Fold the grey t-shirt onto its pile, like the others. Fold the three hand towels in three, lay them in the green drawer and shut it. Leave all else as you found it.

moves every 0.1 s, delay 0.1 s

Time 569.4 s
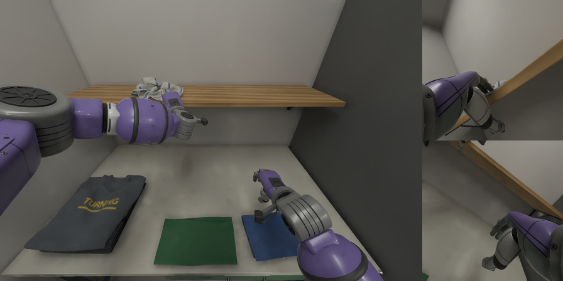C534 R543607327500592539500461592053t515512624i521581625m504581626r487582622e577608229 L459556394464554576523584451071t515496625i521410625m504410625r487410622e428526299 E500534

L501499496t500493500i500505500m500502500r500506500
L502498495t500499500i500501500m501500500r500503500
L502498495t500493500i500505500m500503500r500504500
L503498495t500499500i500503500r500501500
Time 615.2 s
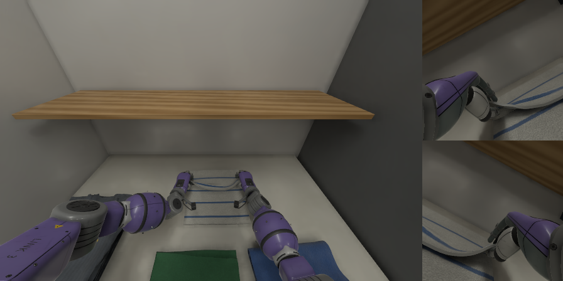C534 R537652375486577562501437578013t515533624i521561625m504561625r487561622e553607256 L473652373516577562499563422014t515467624i521439625m504438625r487439622e427581283 E500534

hold
Rt500497500i500503500m500503500r500503500 Lt500503500i500497500m500497500r500497500
Ri500503500
L500499501
hold
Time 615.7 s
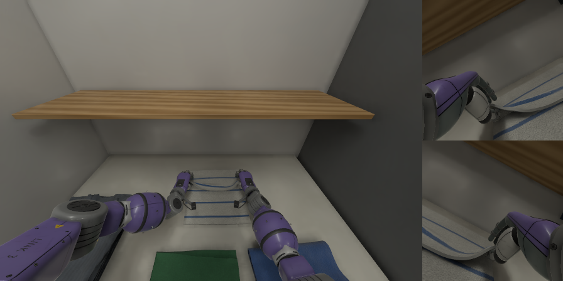C534 R537652375486577562501437578021t514529624i521565625m504565625r487565622e553607257 L473652373516577562499563422021t515471624i521435625m504435625r487435622e428581283 E500534

R500500501t501496500i500503500m500503500r500503500 Lt500503500i500497500m500497500r500497500
hold
R500499501
Rt500499500
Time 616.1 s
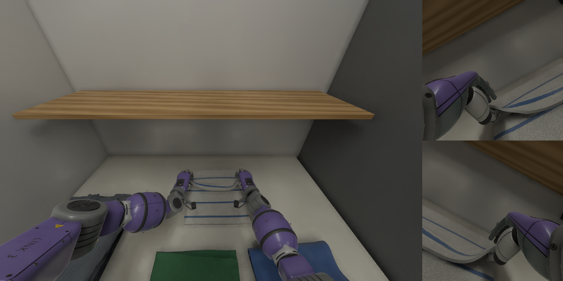C534 R537652375486577562501437578027t515526624i521567625m504567625r487568622e553606257 L473652374516577562499563422026t515474624i521433625m504432625r487432622e428581283 E500534

Rt500497500i500503500m500503500r500503500 Lt500503500i500497500m500497500r500497500
Rm500503500 L500500501
hold
hold
